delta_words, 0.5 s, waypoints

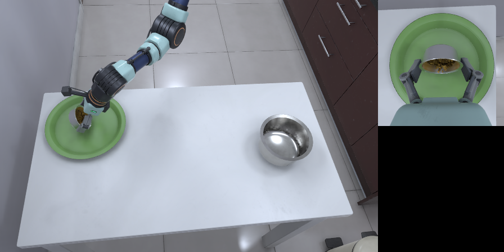R -316 886 554, -56 83 -6, -11 0 99, 84. Camera 939, 6 85 52, 100 -7 0

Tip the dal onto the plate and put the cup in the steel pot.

R left 3 up 5 near 1 tipnear 2 tipleft 16 close 10
